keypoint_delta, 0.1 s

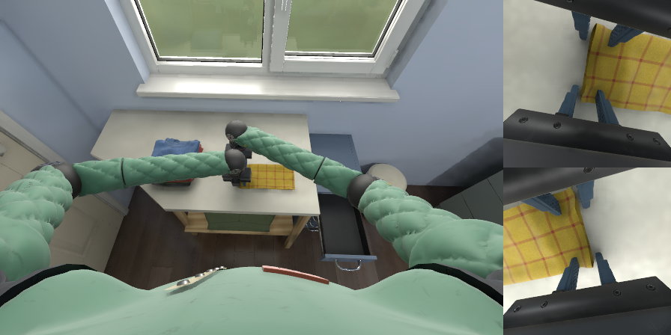R -49 843 542, 4 99 -11, -100 5 6, 32. L -52 842 447, 6 99 11, 100 -5 -7, 33. Base. Head 0 57. Camera 1637, 0 85 53, 100 0 0

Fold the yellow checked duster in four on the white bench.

R503502500495501500504500499 L502501500493501500507500499 B500500500 E500500
